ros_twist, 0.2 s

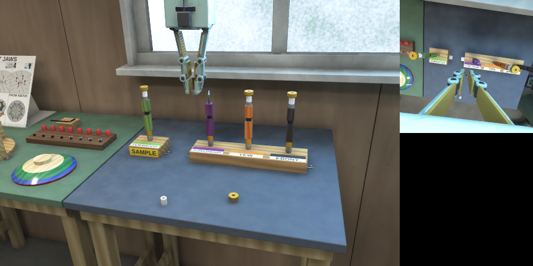R 855 -184 243, 2 0 -100, -100 2 -2, 14. Base. Camera 562 721 515, 27 -87 -41, -96 -28 -5

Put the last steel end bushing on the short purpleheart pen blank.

twist: {linear: {x: -0.100, y: -0.103, z: 0.062}, angular: {x: 0.00, y: 0.00, z: 0.00}}
gripper: {position: 0.009}
cmd_vel: {linear: {x: 0.000, y: 0.000}, angular: {z: 0.00}}
